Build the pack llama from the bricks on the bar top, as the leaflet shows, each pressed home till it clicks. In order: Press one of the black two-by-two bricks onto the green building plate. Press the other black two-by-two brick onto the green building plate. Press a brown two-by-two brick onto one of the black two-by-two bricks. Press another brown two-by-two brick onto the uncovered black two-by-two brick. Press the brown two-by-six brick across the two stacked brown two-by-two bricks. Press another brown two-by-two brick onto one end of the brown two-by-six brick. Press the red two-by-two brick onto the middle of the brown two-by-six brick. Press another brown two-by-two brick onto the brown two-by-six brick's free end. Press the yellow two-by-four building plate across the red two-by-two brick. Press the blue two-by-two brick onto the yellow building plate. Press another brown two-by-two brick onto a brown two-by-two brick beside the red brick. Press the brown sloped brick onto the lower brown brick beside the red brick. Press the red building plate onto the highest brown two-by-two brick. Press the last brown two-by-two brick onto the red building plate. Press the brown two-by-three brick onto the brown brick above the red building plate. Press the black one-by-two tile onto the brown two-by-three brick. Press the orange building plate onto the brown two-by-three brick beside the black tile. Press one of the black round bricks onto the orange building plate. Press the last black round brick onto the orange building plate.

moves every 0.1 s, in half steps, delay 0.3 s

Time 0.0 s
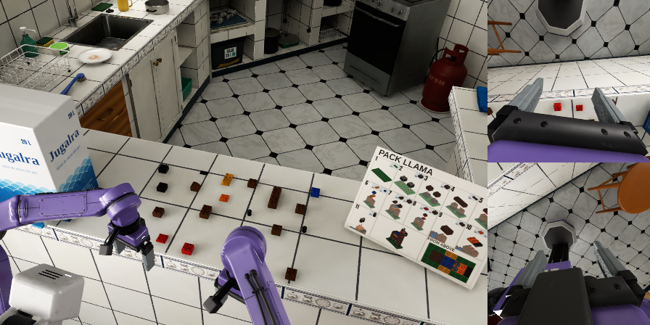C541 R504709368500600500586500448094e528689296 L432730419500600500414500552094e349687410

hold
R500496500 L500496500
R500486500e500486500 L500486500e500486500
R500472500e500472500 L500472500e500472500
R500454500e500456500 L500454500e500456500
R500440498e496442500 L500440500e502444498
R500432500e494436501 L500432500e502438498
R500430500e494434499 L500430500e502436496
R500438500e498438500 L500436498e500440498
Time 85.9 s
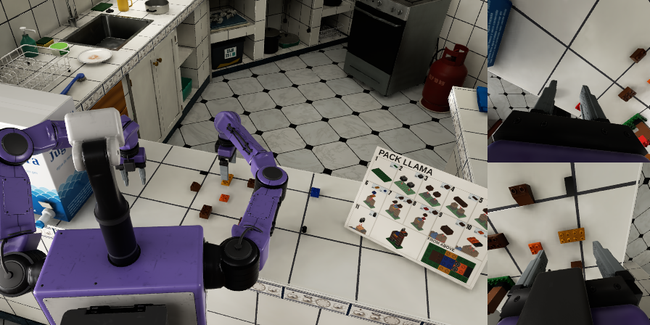C541 R491757541500600500526500597090e524702464 L414739504500600500599500514045e362656444

hold
hold
hold
R495508505
R489514511500502500500
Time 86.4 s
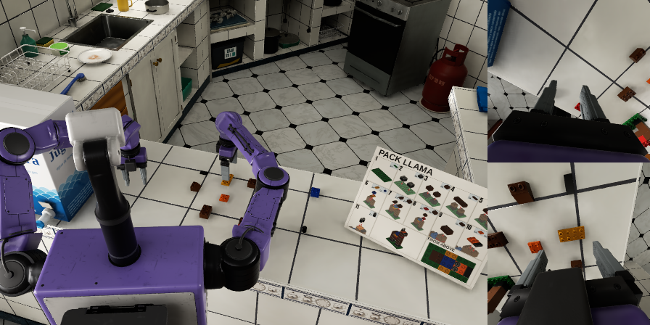C541 R492757541500600500526500597090e525702463 L414739504500600500599500514045e363656444

R486522516
R484522518500504500500
R489516513
R493510507
hold
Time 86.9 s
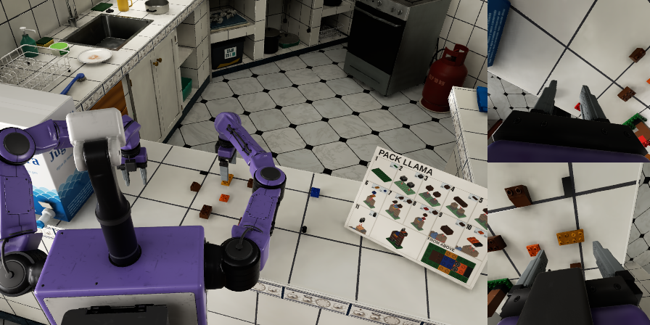C541 R491759542500600500527500596090e523703464 L414739504500600500599500514045e363656444

hold
hold
R500512500500500500492
R500526502500500500488
R500542500
R500552500
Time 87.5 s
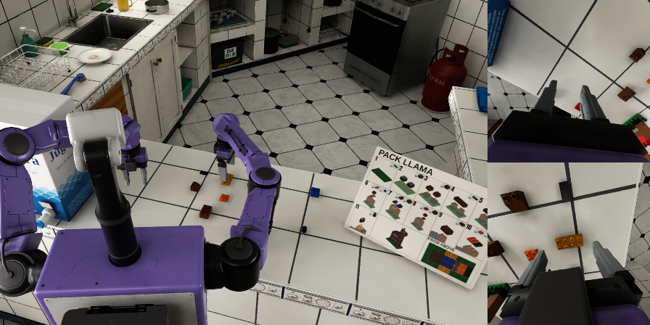C541 R490760543500600500528500596090e519704465 L414739504500600500599500514045e363656444

R500550500
R500544500
R500530500
hold
R500506500
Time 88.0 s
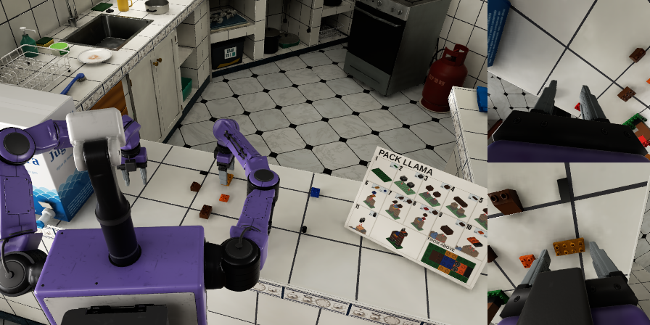C541 R490767544500600500528500596078e518706465 L414739504500600500599500514045e363656444

R500502500500500500460
R500500500500500500460
R500500500500500500460
R500500500500500500490
R500500500500500500490
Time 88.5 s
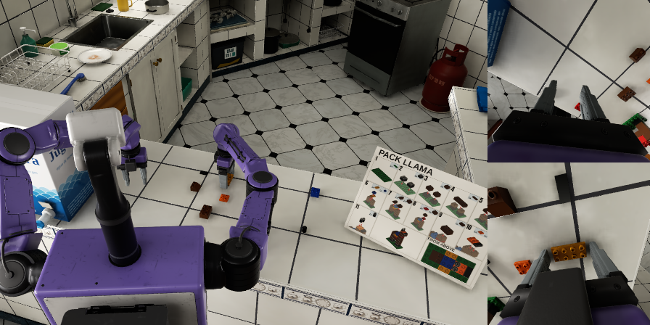C541 R490771544500600500528500596067e518708465 L414739504500600500599500514045e363656444

R500500500500500500490
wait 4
R500478500
R500454496e514486496
R502432484500504500500
R506426465500510500500
R511436442500524500500
R515448426500536500500
R516464412498546500500e598476456
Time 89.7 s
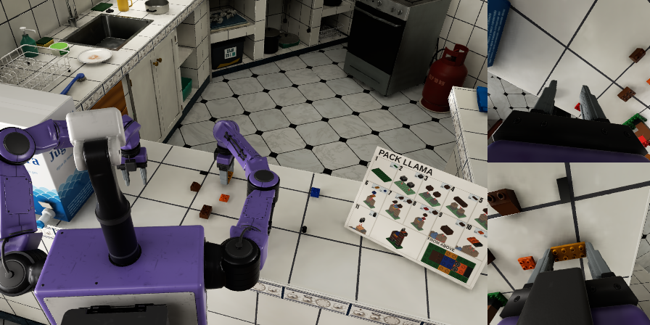C541 R490766543500600500528500596063e519706465 L414739504500600500599500514045e363656444

R517472405498552500500e593482453
R517478403498554500500
R517478403498554500500
R515480404498554500500
R515480404498554502500
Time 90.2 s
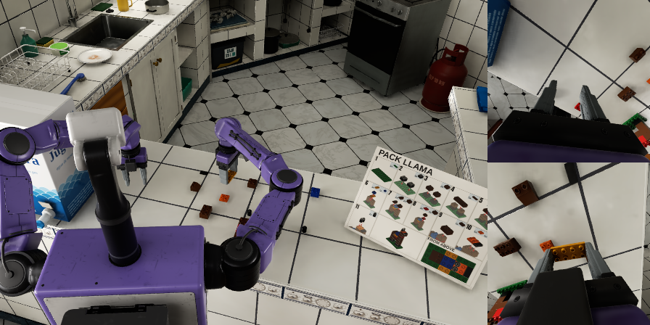C541 R492757532500600501545499590063e536701459 L414739504500600500599500514045e363656444

R515480404498554502500
R517480403498556502500e558484445
R517480403498556500500
R517480403498556500500
R517480405498554500500
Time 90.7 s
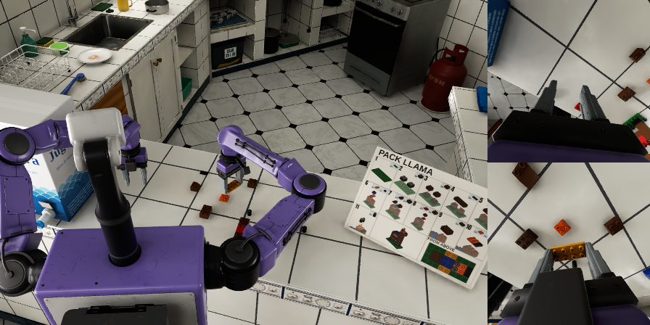C541 R495752513500600501575499566063e550696449 L414739504500600500599500514045e363656444

R515480406498554500500
R515480406496554500500
R515480406498554500500
R515480404498556500500e537500437
R517480403498556500500e536506433
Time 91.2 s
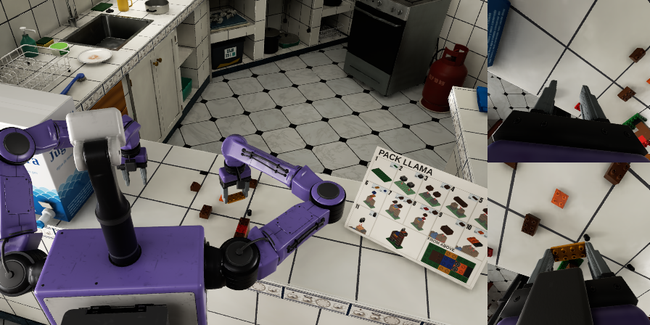C541 R498749495500600501593499536063e560693438 L414739504500600500599500514045e363656444

R517480403498556500500
R517484405498554500500
R514490414498550500500
R512500428498544500500
R508504451498530500500
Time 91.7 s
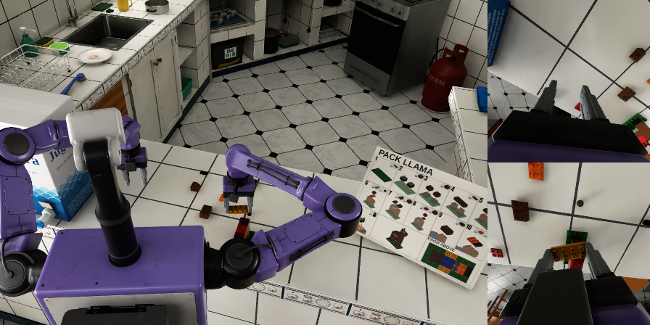C541 R501745478500600501600500502063e567693425 L414739504500600500599500514045e363656444

hold
hold
hold
hold
hold
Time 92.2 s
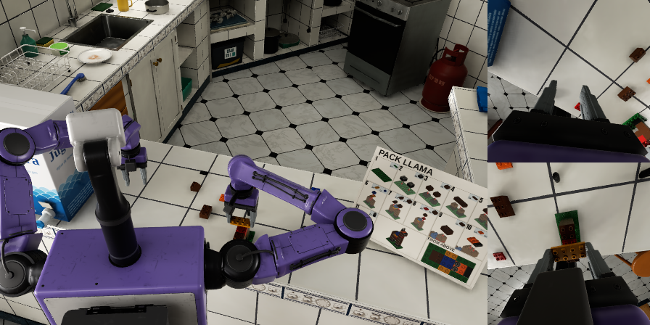C541 R503744465500600500597500476063e571695416 L414739504500600500599500514045e363656444

R500508500500502500500
R500518500
R500526500
R500530500
R500528500
R500524498
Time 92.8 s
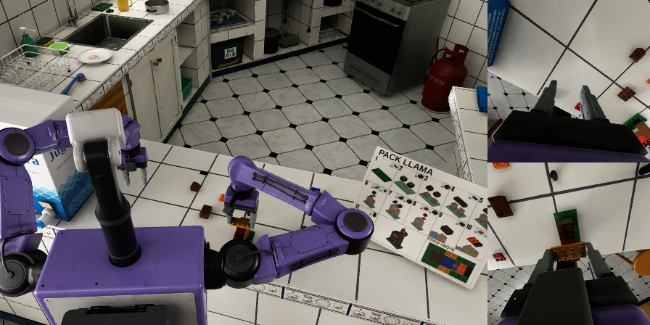C541 R503745465500600500597500475063e571695415 L414739504500600500599500514045e363656444

R500522500
R500522498
R500522500
R500518500
R500508500
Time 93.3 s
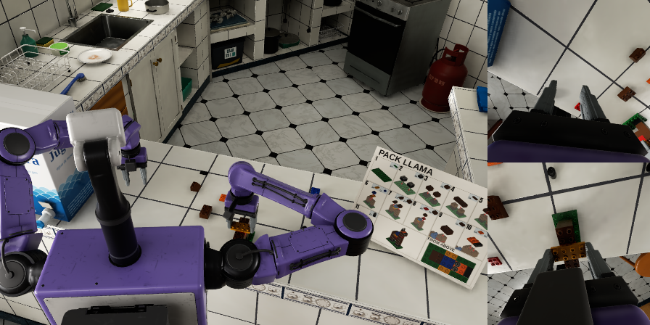C541 R503750465500600500597500474063e571696415 L414739504500600500599500514045e363656444

R500500500
R500498500
hold
hold
hold
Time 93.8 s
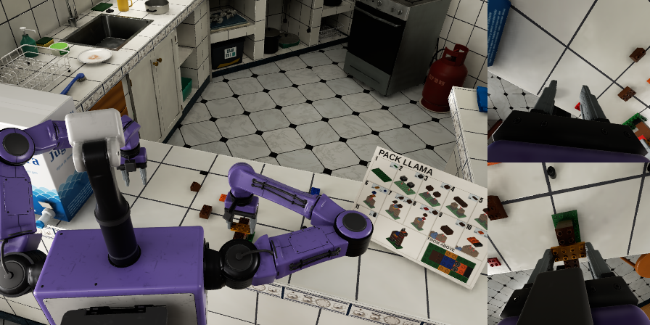C541 R503750465500600500597500474063e571696415 L414739504500600500599500514045e363656444

hold
hold
R500498500500500500514
hold
hold
hold
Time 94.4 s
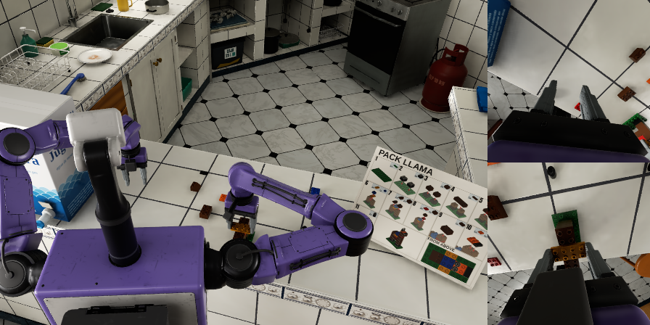C541 R503750465500600500597500474063e571696415 L414739504500600500599500514045e363656444

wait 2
R502484502
R507468505500500500481
R529462525
R554470548
R579490571
R597508587
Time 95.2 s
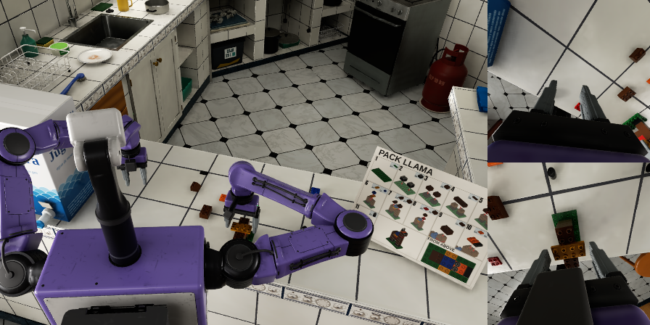C541 R504749465500600500597500474066e571696415 L414739504500600500599500514045e363656444

R606520594
R610526598
R610528598
R610530598502502498500
R610530600
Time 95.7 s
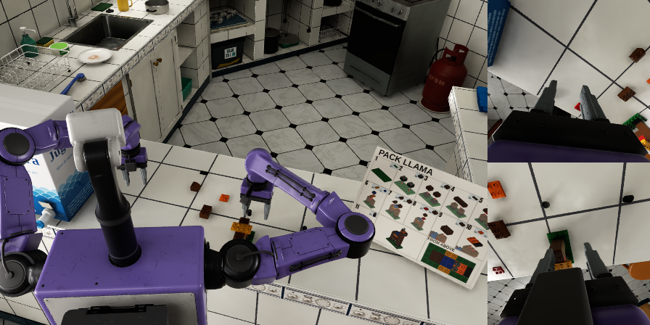C541 R517746477500600500597500474058e572696414 L414739504500600500599500514045e363656444

R612530600e487502542
R612530600e482504550
R612530600
R610530600
R610528600
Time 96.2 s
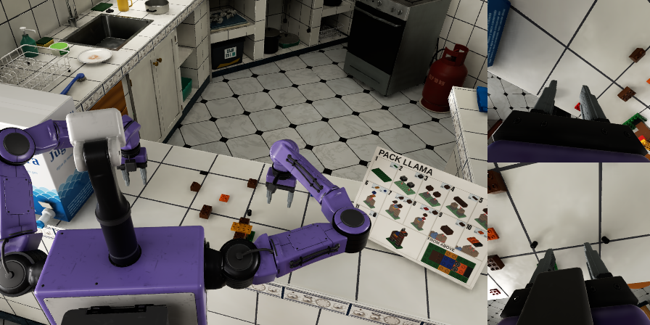C541 R535751494500600500596500474058e570696418 L414739504500600500599500514045e363656444

R608528598
R604526594
R588524580
R570518564
R543512541
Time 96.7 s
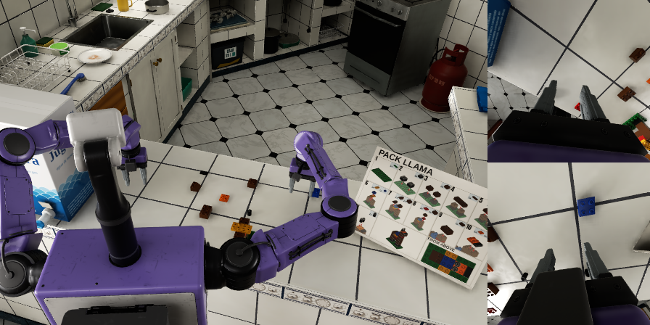C541 R559757514500600499596500473058e564696431 L414739504500600500599500514045e363656444

hold
hold
hold
hold
hold
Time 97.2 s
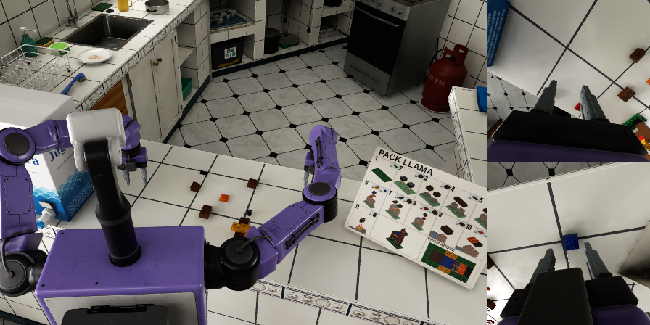C541 R571760525500600500596500473058e555698443 L414739504500600500599500514045e363656444

R504518500500502500488
R508536497
R507552495
R506554497e496526502 Le498500500
R504542498
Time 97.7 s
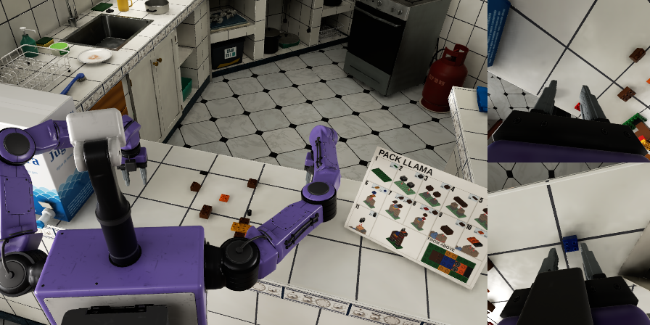C541 R572761526500600500596500473046e555698444 L414739504500600500599500514045e363656444

hold
hold
R500502500500500500460
R500500500500500500460
R498500500500500500462
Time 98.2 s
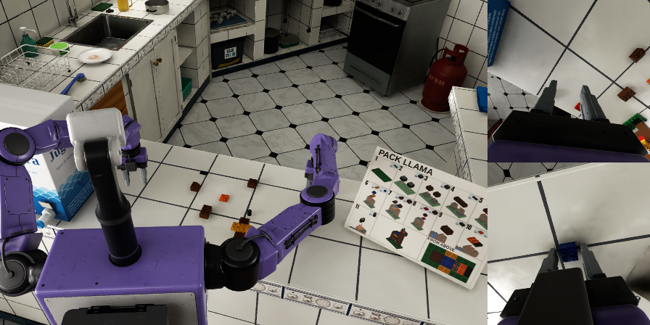C541 R573769525500600500596500473046e555702444 L414739504500600500599500514045e362656444

hold
hold
hold
R500478500
R498454496
R484430486
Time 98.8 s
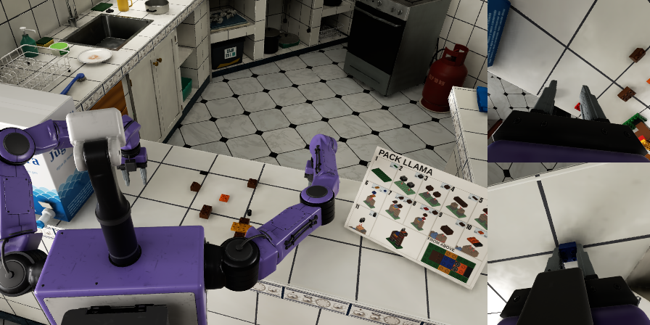C541 R573770525500600500596500473030e555702444 L414739504500600500599500514045e362656444

R464422468
R435428441
R412442420
R394454404e558494409
R385462397e548498412
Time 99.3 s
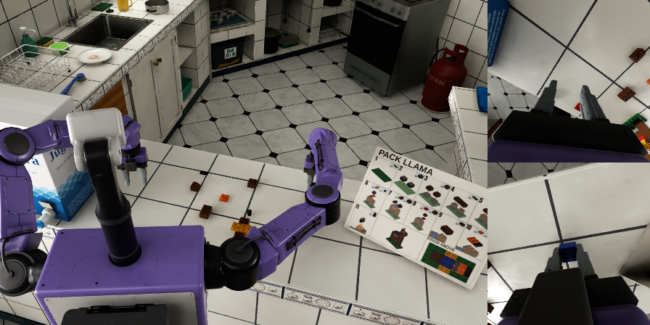C541 R570760523501600501596500473030e557698441 L414739504500600500599500514045e362656444

R381466395498498502500e539504421
R381466395
R381466395
R381466395
R381466393
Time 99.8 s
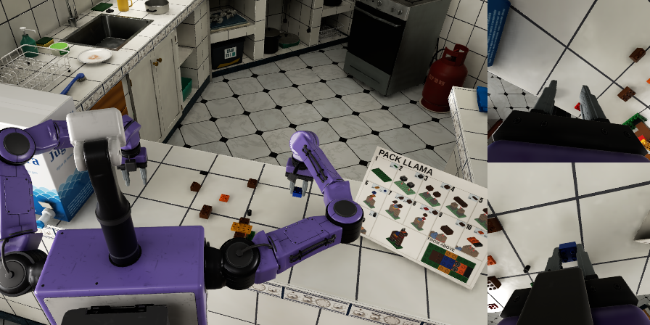C541 R551752506501600501596500473030e568696425 L414739504500600500599500514045e363656444

R381468393
R381468393
R381468395498498500500
R383468395
R385472399
